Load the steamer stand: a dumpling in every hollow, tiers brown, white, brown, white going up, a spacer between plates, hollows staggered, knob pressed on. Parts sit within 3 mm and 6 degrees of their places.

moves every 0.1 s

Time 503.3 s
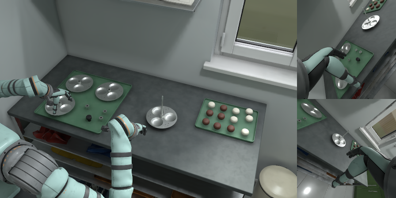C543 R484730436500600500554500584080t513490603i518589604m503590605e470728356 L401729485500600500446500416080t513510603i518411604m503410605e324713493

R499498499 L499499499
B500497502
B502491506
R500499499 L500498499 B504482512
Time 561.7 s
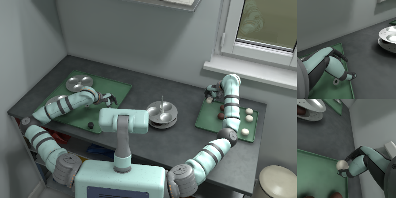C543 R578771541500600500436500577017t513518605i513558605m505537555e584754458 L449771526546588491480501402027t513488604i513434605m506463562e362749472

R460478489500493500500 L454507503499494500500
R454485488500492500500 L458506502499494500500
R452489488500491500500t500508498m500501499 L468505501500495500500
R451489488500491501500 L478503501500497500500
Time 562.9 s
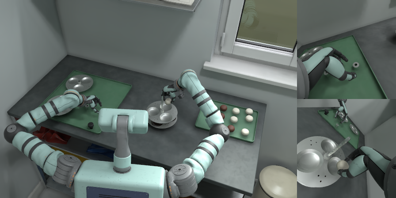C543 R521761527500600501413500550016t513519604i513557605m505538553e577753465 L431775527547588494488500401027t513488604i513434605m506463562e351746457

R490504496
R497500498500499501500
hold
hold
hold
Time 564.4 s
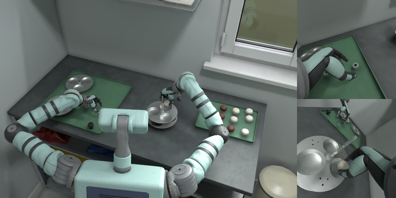C543 R520765527500600500413500548016t513519604i513558605m505538553e577756465 L431775527547588494488500401027t513488604i513434605m506463562e351746458

R501509498t501505499i500495499m500500501
R500507499i501495499
R500504499
R500501499m500500501
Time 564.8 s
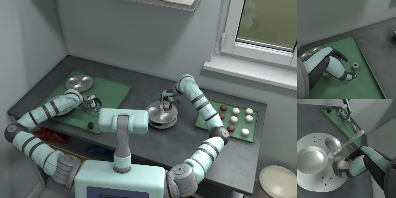C543 R520768527500600500413499548017t513518604i513558605m505538554e578758464 L431775527547588494488500401027t513488604i513434605m506463562e351746458

hold
Rt500505499
hold
Rt500504499i500497499
R500499498t500501500i500499500
Rt500499500i500501500
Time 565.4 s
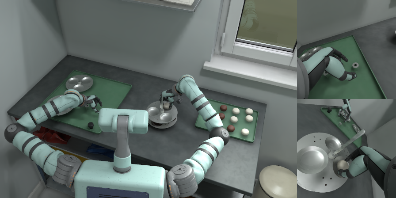C543 R520769527500600500413500548018t513517604i512559605m505538554e578758464 L431775527547588494488500401027t513488604i513434605m506463562e351746458

R500498499t500499500i500501500
R500496499t500498500i500502500
R500490499t500497500i500502500
R501483499t500495500i500506500m500500501
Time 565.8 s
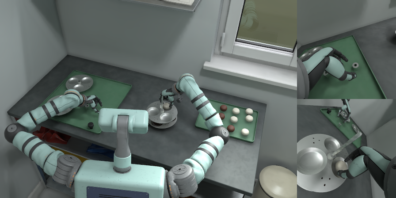C543 R520766527500600500413500548022t513515604i512561605m505538555e577757464 L431775527547588494488500401027t513488604i513434605m506463562e351746458

R506479502t500490500i500511500m500499504
R515479505499502500500i500510500m500500505
R531488502498507502500i500507500m500500505
R546497496498512503500t500498500m500500504
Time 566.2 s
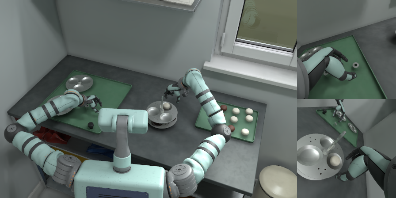C543 R530760528498600498416499555035t513506604i512572605m505537560e579752463 L431775527547588494488500401027t513488604i513434605m506463562e351746458

R553504491498515504500 L501498499
R555507489497516505500
R554508489497516505500
R553508490497516504500
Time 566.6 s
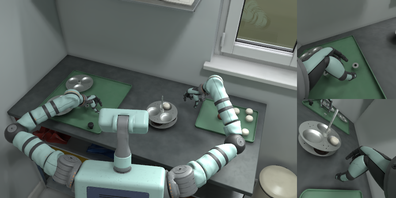C543 R553764525490599496432496573036t513506604i512572605m505537562e591754450 L431775527547588494488500401027t513488604i513434605m506463562e351746458

R553508490497516504500
R554508489496517504500
R554508489496516504500
R554508489497516504500
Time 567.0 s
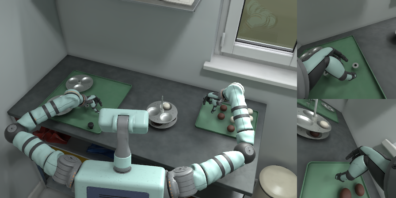C543 R577768521481598494453496588036t513506604i512572605m505537562e599754438 L431775527547588494488500401027t513488604i513434605m506463562e351746458

R554508489497516504500
R553508489497516504500
R551508490497515503500
R547507491497514503500
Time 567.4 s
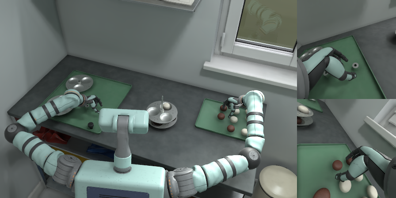C543 R601772517473596495475499597036t513506604i512572605m505537562e602753430 L432775527547588494488500401027t513488604i513434605m506463562e351746458

R536505492498512502500
R524503494498508501500
R512501496499504501500
hold
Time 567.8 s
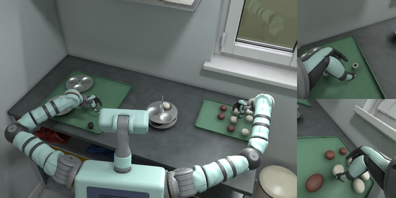C543 R610774515470595496485500599036t513506604i512572605m505537562e602753430 L432775527547588494488500401027t513488604i513434605m506463562e351746458

hold
hold
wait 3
R498498499
hold
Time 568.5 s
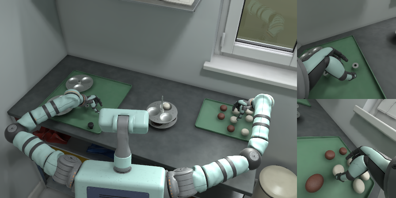C543 R610774516470595496485500599036t513506604i512572605m505537562e602753430 L432775527547588494488500401027t513488604i513434605m506463562e351746458

hold
hold
R498504498t500506500i500495500
R497510498
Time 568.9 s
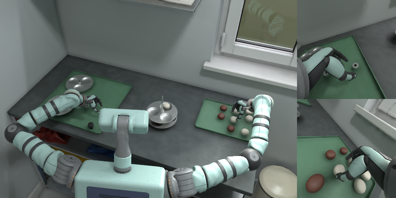C543 R609775515471595495485500599032t513509604i512570605m505537562e603753429 L431775527547588494488500401027t513488604i513434605m506463562e351746458

R498512498i500495500
R499513499t500504500i500495500
R499510499t500504500i500495500
R499506498i501495500
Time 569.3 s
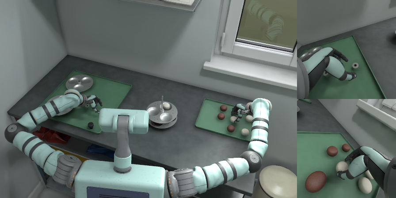C543 R609781515471595495485500599024t513514604i512564605m505537562e603755428 L432775527547588494488500401027t513488604i513434605m506463562e351746458

R499502498t499504500i500495500
Rt500504500i500495500
Rt500504500i500495500
Rt500502499i500497499
Rt501506499i501493498m500500498
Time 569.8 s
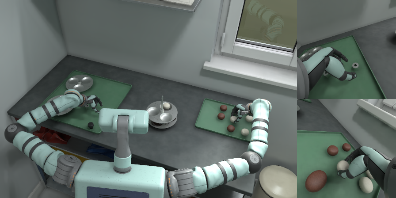C543 R609781515471595496485500599020t513516605i513560606m505537562e603756427 L432775527547588494488500401027t513488604i513434605m506463562e351746458

Rt501508499i501492498m500500497
Rt501509499i501492499
Rm500500497
R499497499t500509499i501492499
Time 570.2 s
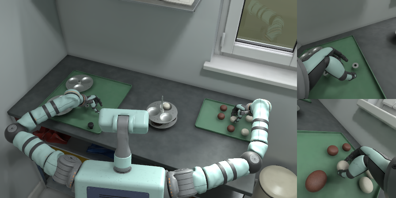C543 R609781515470595496485500599018t513517604i513559605m505537559e603756427 L432775527547588494488500401027t513488604i513434605m506463562e351746458

R499493499i501491498m500500497
R498484498t500509498i501491498
R494475498
R480472497500502499500m500500498
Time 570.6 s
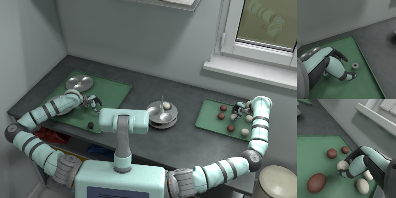C543 R608775515470595496485500599016t513518604i513558605m506537556e603753428 L432775527547588494488500401027t513488604i513434605m506463562e351746458

R466473497500504499500
R457480496500505500500
R451488495500506501500i501491498m500501498
R449491495501506501500
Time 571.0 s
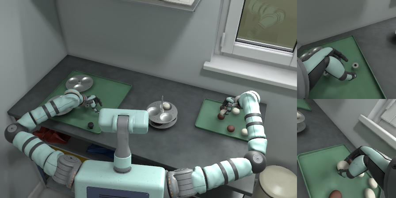C543 R591767514471596498493501600016t513519604i513558605m506537554e604747422 L431775527547588494488500401027t513488604i513434605m506463562e351746458

R449492495501506501500
R449492495500506501500
R449492495500506501500
R449491496500506501500
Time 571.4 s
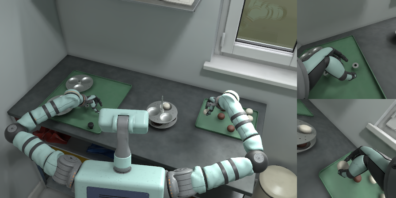C543 R568764512471596501503500600016t513519604i513557605m506538553e604744421 L431775527547588494488500401027t513488604i513434605m506463562e351746458

R449491496500506501500
R449491495500506501500
R449491495500506501500
R449491496500507501500
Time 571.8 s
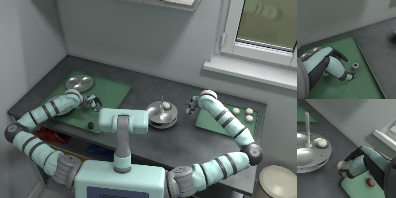C543 R546761510471596503512500599016t513519604i513557605m506538553e601744431 L431775527547588494488500401027t513488604i513434605m506463562e351746458

R450492496500507500500
R453496496500506500500
R457501496500505501500
R468505496501504501500
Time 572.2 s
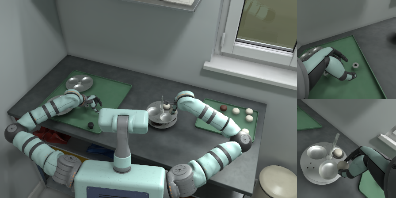C543 R525760509472596506522500598016t513519604i513557605m506538553e593743446 L431775527547588494488500401027t513488604i513434605m506463562e351746458

R479506497500503501500
R489503498
hold
hold
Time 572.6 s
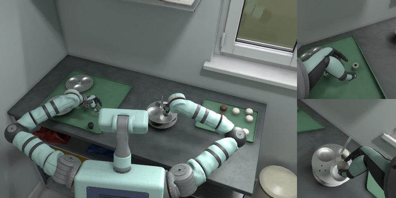C543 R519762508471596507524500597016t513519604i513557605m506538553e590743450 L431775527547588494488500401027t513488604i513434605m506463562e351746458

hold
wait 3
R502499499
hold
hold
